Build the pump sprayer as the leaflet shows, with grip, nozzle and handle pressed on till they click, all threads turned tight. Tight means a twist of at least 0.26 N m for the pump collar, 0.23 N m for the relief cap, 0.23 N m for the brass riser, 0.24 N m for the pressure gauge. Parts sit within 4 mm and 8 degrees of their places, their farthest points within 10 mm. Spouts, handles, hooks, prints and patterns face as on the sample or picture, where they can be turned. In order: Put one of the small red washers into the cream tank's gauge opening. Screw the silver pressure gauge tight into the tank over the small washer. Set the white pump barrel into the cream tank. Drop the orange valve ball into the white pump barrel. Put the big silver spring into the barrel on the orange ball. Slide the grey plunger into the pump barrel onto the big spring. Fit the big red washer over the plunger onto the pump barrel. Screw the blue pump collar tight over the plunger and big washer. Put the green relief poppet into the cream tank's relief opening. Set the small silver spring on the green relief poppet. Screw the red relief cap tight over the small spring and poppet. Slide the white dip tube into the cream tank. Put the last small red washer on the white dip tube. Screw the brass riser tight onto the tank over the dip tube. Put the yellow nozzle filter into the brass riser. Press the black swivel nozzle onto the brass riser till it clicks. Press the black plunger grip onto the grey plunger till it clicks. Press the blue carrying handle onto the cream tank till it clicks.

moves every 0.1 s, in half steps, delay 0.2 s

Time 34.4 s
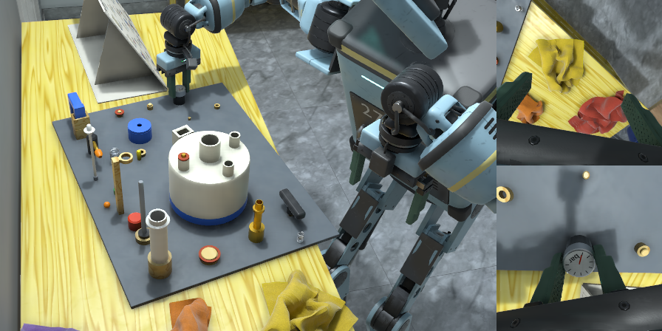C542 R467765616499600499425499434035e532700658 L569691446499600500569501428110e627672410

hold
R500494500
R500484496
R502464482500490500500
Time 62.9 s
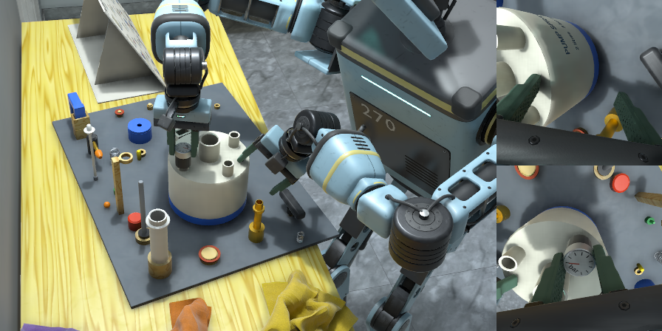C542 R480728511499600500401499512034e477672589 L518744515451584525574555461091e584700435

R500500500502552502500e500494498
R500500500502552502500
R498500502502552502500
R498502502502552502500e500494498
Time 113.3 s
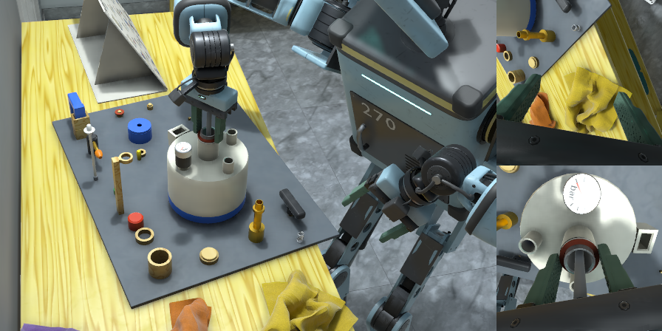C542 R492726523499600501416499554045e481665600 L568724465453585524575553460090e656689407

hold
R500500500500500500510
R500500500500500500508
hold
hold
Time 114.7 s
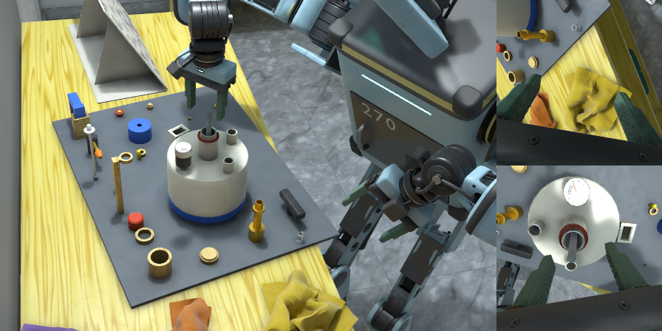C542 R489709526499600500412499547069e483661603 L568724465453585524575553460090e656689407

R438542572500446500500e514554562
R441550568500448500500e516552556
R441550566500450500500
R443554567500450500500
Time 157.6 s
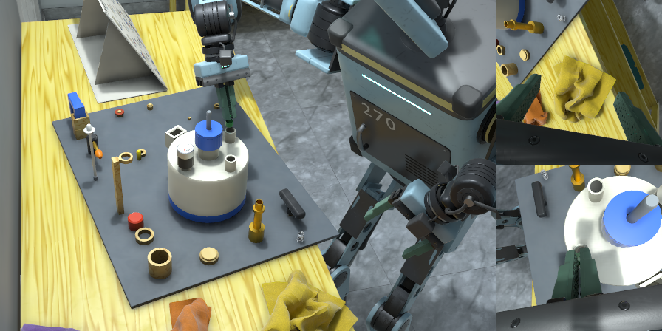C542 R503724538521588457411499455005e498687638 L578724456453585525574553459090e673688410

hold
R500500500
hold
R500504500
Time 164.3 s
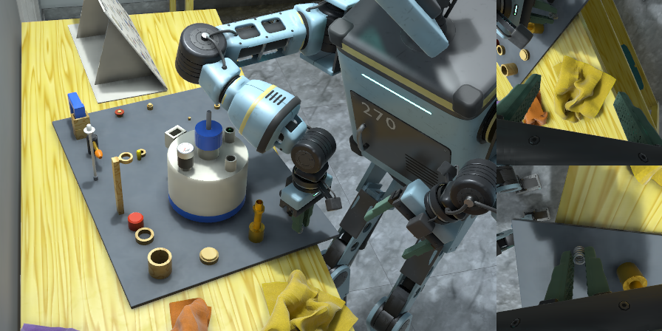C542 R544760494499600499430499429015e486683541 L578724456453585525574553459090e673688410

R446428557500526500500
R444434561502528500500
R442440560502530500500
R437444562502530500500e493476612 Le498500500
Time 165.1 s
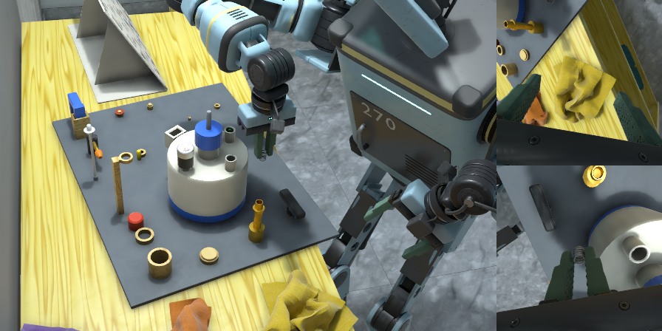C542 R520730519500600500408500461015e478668584 L578724456453585525574553459090e673688410

R437478564502530500500
R455504546502520500500
R477526524500510502500
R491522507500504502500
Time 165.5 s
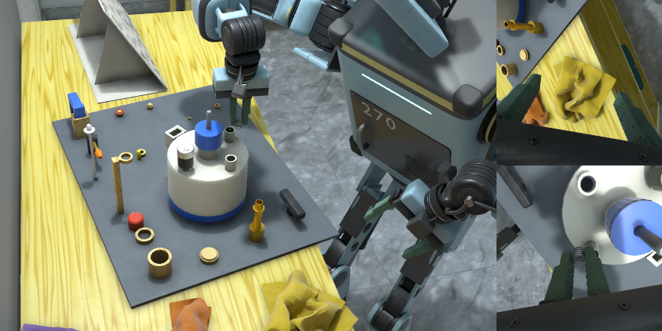C542 R506722534500600500401500484015e482672607 L578724456453585525574553459090e673688410

R498508500
hold
hold
hold
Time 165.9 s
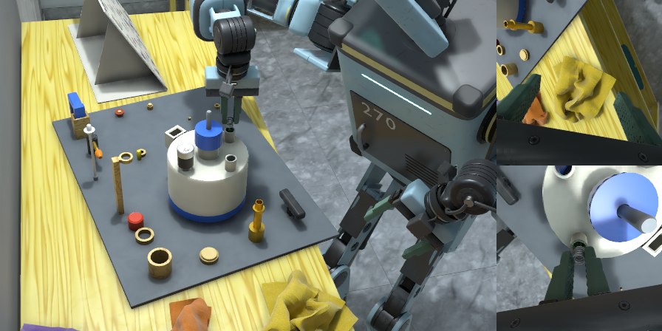C542 R503725537500600500401500489015e483675612 L578724456453585525574553459090e673688410

R500504500
R502508500
R502510500
R500510500
R500512500
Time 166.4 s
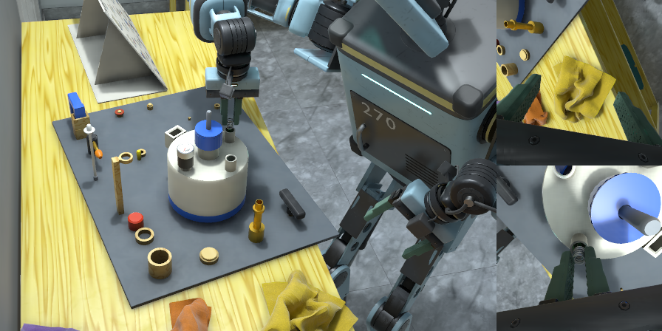C542 R503726537499600500401499489015e483675611 L578724456453585525574553459090e673688410

R500512500
R500510500
R500508500
R500510500e502498498
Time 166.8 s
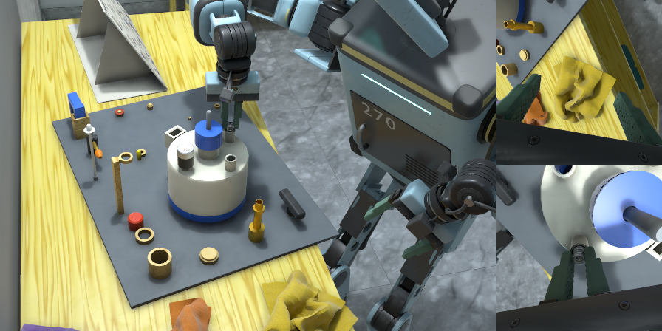C542 R503729537500600500401500489015e482676611 L578724456453585525574553459090e673688410

R500510500e500498498
Re502496498
R500502500
hold
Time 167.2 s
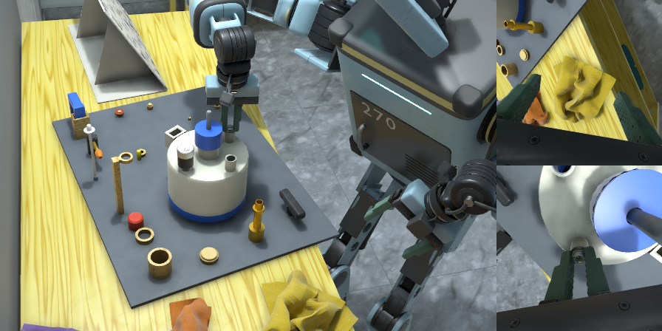C542 R503731537499600500401499489015e482676611 L578724456453585525574553459090e673688410

hold
R500500500502500500510
R500500500502500500508
hold
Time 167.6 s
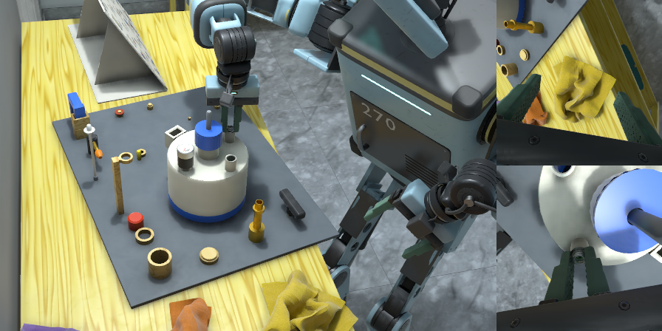C542 R503731537499600500401499489015e483676612 L578724456453585525574553459090e673688410

hold
R500496500
R500482500
R498462500
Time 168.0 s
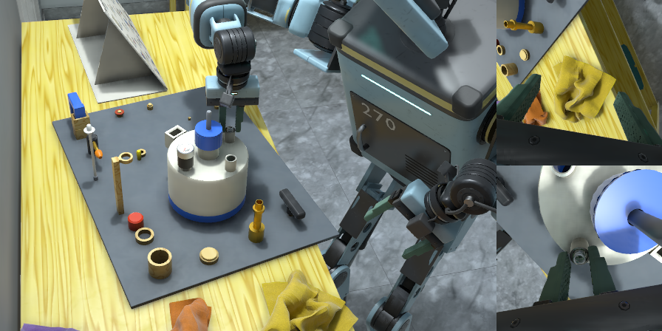C542 R503731537499600501401499489023e482676611 L578724456453585525574553459090e673688410

R496438498
R493418493500500500517
R483408486502498500500
R470410475506496501500
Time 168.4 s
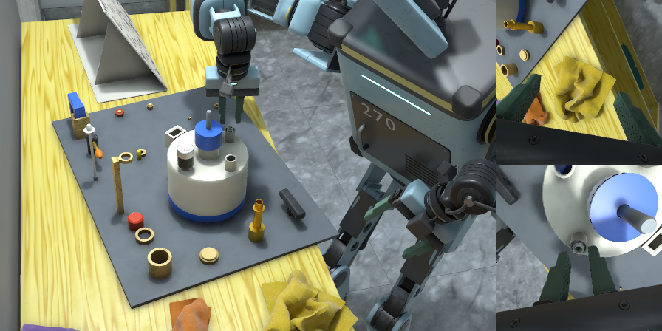C542 R503723537499600501401499489023e483673611 L578724456453585525574553459090e673688410

R452430461508494501500e495456447
R435456447510492501500
R425488442512490501500
R424516440512490503500
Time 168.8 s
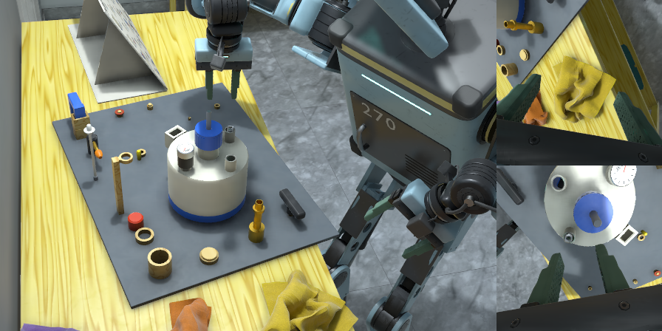C542 R496704531499600504401500486040e482665604 L578724456453585524574553459090e673688410

R423536442510490503500
R425548444510490503500e493504433
R429558447510490505500e495508433
R435562449510490505500
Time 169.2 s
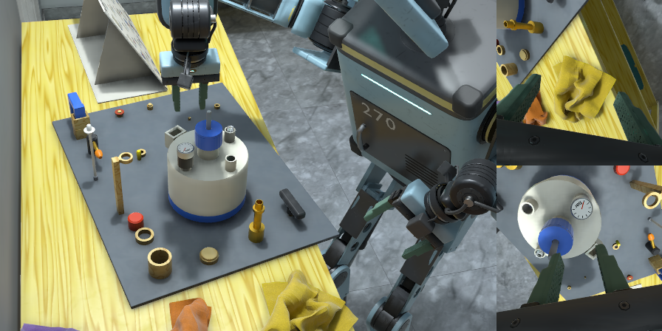C542 R480705518498599512402501479040e480663588 L578724456453585525574553459090e673688410

R438570454510492505500
R444578458508492505500
R450588463506492505500
R457592469504494504500
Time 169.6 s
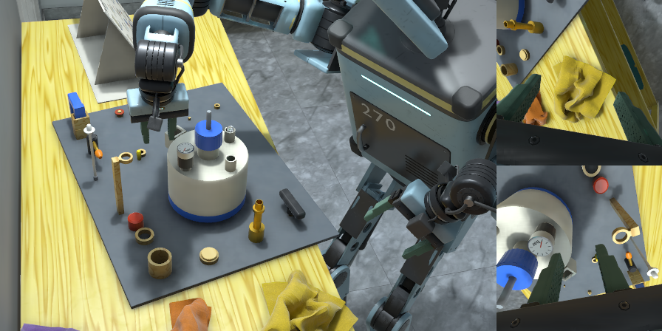C542 R466718507495598520404501472040e479667573 L578724456453585524574553459090e673688410

R466598474504496502500
R474600481504496502500
R481602488
R489598493500498502500e503542474
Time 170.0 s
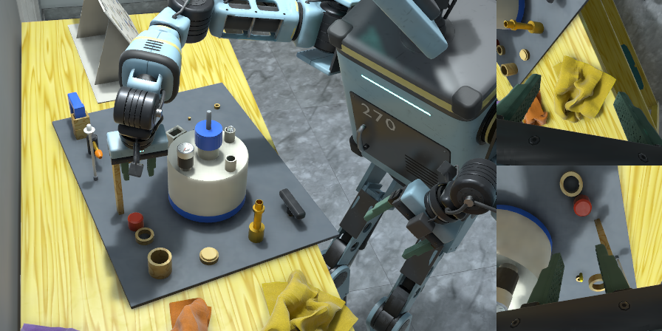C542 R457738499492597524405500468040e478676562 L578724456453585524574553459090e673688410

R494578497
R498552498
R500528500
hold
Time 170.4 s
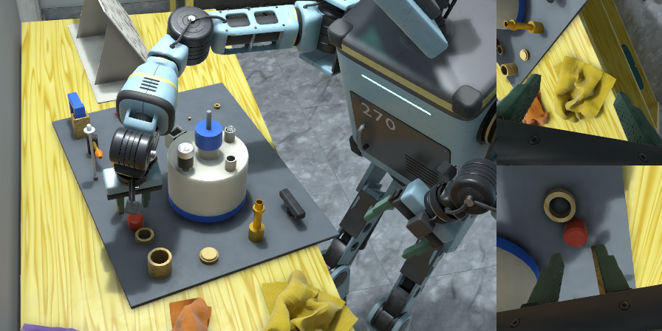C542 R454758497491597525406500467040e479685556 L578724456453585525574553459090e673688410

hold
R504514502
R506530505
R503534508500498500500
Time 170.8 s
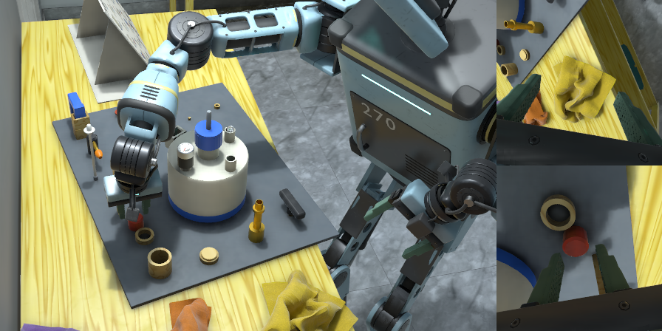C542 R454761497491597524406500467040e479687556 L578724456453585525574553459090e673688410

R499526506
R500514504
hold
hold
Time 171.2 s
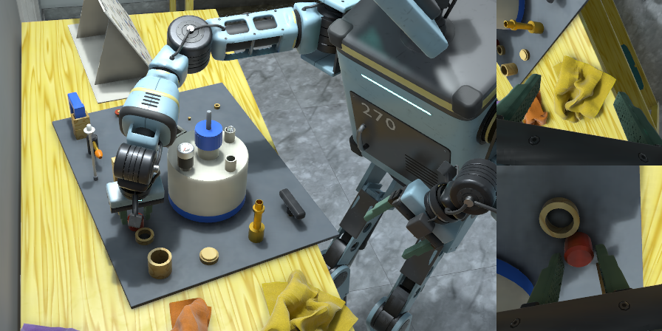C542 R454768499491597524406500466040e479690556 L578724456453585525574553459090e673688410

R500500500500500500460
hold
hold
hold
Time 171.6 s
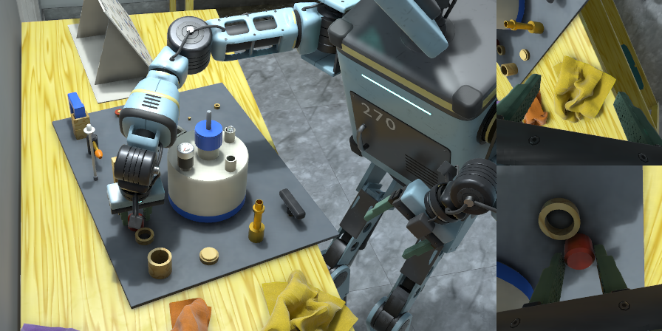C542 R454768499491597524406500466033e479691556 L578724456453585525574553459090e673688410

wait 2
R500478500
R500454500
R502428500500502500500
R506408503500504500500
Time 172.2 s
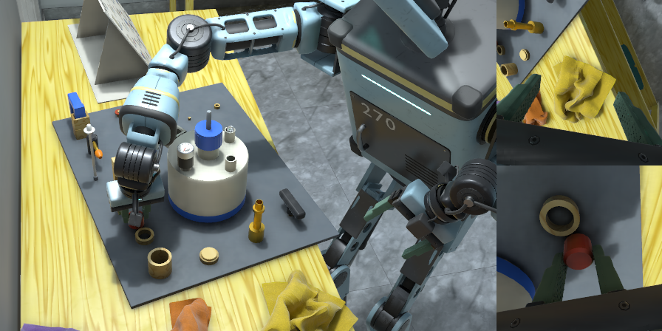C542 R454765499491597524406499466033e479690557 L578724456453585525574553459090e673688410

R508396505500506500500
R511398507500508500500
R517398512502512500500
R522398518502516498500e504448519
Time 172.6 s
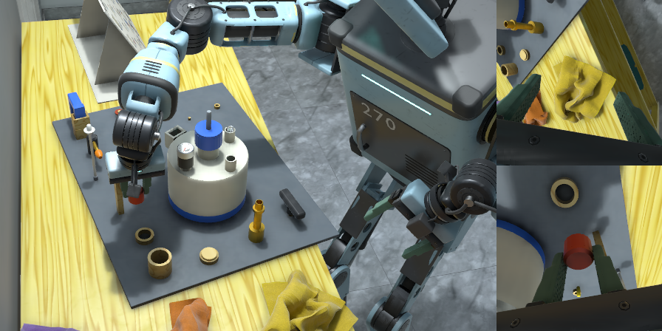C542 R456745499491597524405499469033e478681560 L578724456453585525574553459090e673688410

R530402523500522498500e505448529
R537408528500528500500
R547414535500534500500e508452539
R554422542500540498500e509450545
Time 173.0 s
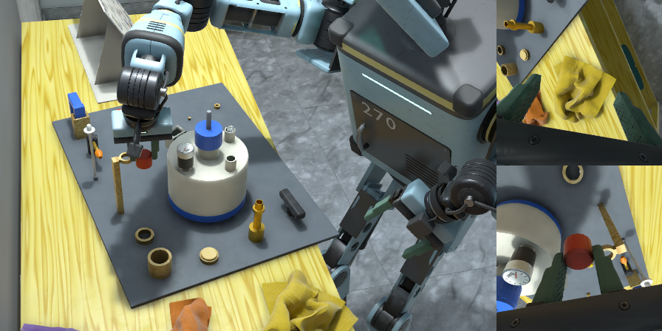C542 R461722504495597525401499483033e479669566 L578724456453585525574553459090e673688410

R563430549500546498500e507464551
R571442553500550498500
R575454558500556500500
R580466560502560498500
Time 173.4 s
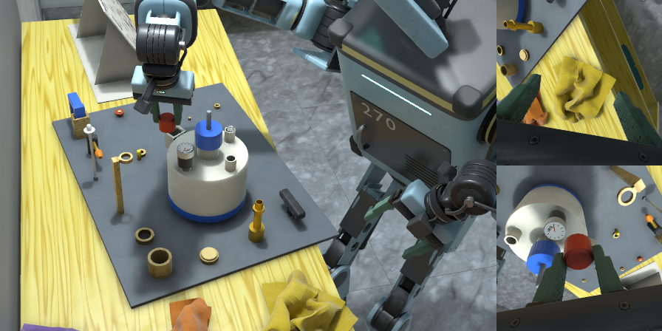C542 R474706514503597525401499514033e480660575 L578724456453585525574553459090e673688410

R584480563500562498500
R584498563500560498500e510502577
R577530556500554498500
R566558547500548498500
